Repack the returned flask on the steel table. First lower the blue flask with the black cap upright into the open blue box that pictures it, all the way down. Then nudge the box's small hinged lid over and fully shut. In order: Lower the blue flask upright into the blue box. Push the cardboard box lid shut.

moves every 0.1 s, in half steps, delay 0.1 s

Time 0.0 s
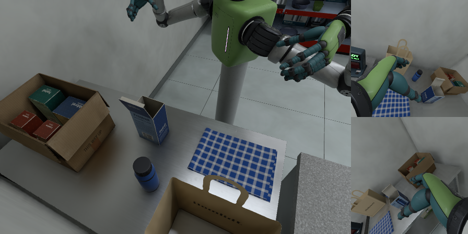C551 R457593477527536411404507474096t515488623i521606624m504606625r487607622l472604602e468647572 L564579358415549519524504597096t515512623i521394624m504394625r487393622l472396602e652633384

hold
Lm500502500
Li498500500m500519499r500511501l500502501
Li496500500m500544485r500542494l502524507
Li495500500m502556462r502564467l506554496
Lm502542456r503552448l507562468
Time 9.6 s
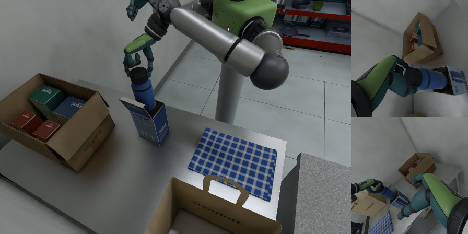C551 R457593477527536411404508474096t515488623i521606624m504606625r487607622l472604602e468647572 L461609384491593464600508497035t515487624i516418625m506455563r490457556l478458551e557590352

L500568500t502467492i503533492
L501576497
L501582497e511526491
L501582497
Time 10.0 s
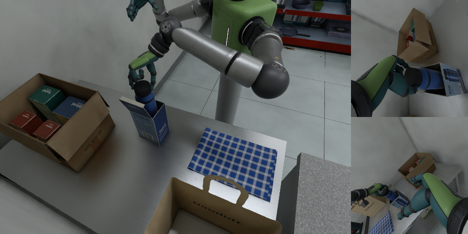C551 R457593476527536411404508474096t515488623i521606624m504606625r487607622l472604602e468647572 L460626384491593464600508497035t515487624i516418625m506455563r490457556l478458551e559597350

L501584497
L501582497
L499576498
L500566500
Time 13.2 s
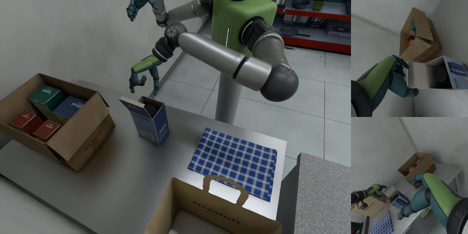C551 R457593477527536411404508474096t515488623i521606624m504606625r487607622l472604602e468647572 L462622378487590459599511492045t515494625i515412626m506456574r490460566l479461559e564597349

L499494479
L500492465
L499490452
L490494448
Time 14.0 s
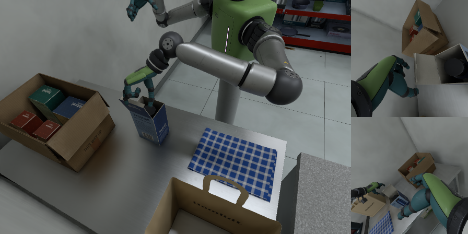C551 R457593477527536411404507474096t515488623i521606624m504606625r487607622l472604602e468647572 L459624362487590459599511492045t515494625i515412626m506456574r490460566l479461559e567600348

L513528529e509502499
L522514545
L526504550
L526506550
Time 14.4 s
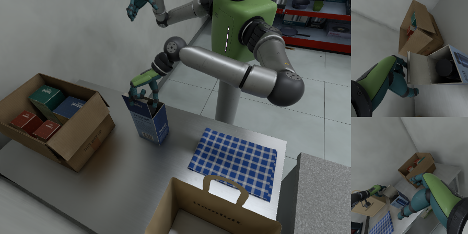C551 R457593477527536411404507474096t515488623i521606624m504606625r487607622l472604602e468647572 L463628370487590458599511492045t515494625i515412626m506456574r490460566l479461559e569600347

L526510550
L524518548
L523526547
L519534540
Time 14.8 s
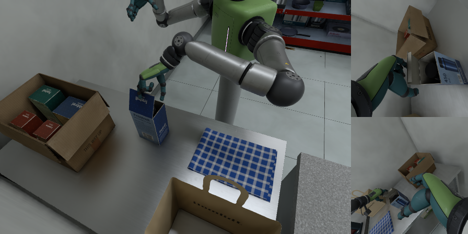C551 R457593477527536411404508474096t515488623i521606624m504606625r487607622l472604602e468647572 L469632381486590458599511492045t515494625i515412626m506456574r490460566l479461559e568601347

L517542536
L516546530
L513544525
L508538516
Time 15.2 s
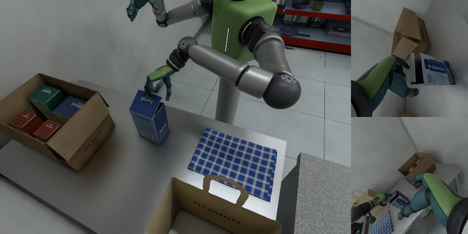C551 R457593477527536411404507474096t515488623i521606624m504606625r487607622l472604602e468647572 L472641388487590458599511492045t515494625i515412626m506456574r490460566l479461559e567604347

L503530510500502500500
L504522507
L502516503
L501510502
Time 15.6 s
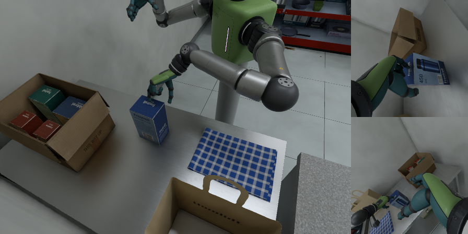C551 R457593477527536411404507474096t515488623i521606624m504606625r487607622l472604602e468647572 L473646389486590458599511491045t515494625i515412625m506456574r490460566l479461559e567606347

hold
hold
L500486500t500504500i501496500e501486502
L502466499
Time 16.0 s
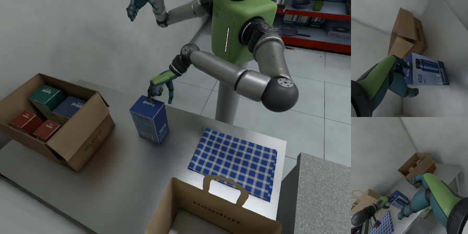C551 R457593476527536411404508474096t515488623i521606624m504606625r487607622l472604602e468647572 L473645389486590458599511491046t515495625i515412625m506456574r490460566l479461559e567605347

L507440503t500508500i501492500
L516420507t500503500i500497500
L534412514t500507500i500494500
L549412519t500503500i500497500
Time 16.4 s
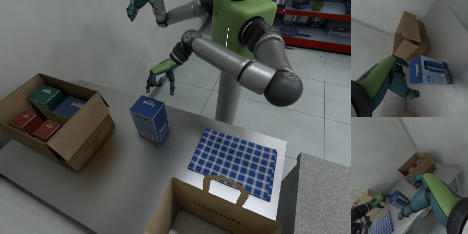C551 R457593477527536411404508474096t515488623i521606624m504606625r487607622l472604602e468647572 L477630391486590458599511491056t515501625i515405626m506456574r490460566l479461559e569599348

L553426522t500506500i500494500
L549442519i500497500
L538458517t500503500i500497500
L525474511500498500500t500501500
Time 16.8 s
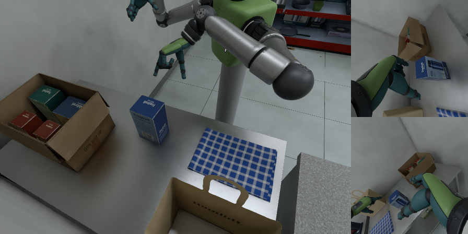C551 R457593477527536411404507474096t515488623i521606624m504606625r487607622l472604602e468647572 L488616395486590459599511491065t515507624i515399625m506456574r490460566l479461559e573594348

L510488505
hold
hold
hold
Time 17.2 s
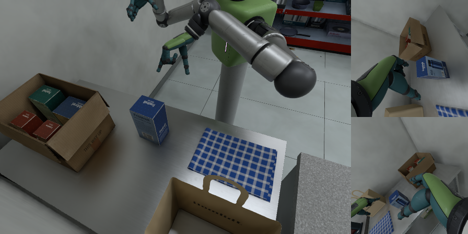C551 R457593477527536411404508474096t515488623i521606624m504606625r487607622l472604602e468647572 L489614396486590458599511492064t515508624i515400626m506456574r490460566l479461559e573593348

L500500500
hold
hold
hold
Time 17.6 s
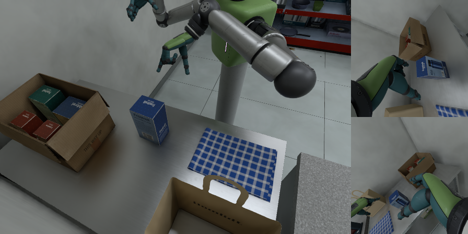C551 R457593477527536411404507474096t515488623i521606624m504606625r487607622l472604602e468647572 L489614396486590458599511492064t515508624i515400626m506456574r490460566l479461559e573593348

hold
hold
hold
hold
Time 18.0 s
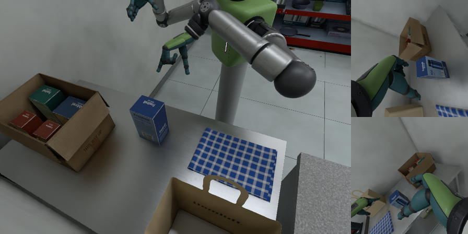C551 R457593477527536411404507474096t515488623i521606624m504606625r487607622l472604602e468647572 L489614396486590458599511492064t515508624i515400626m506456574r490460566l479461559e573593348

done
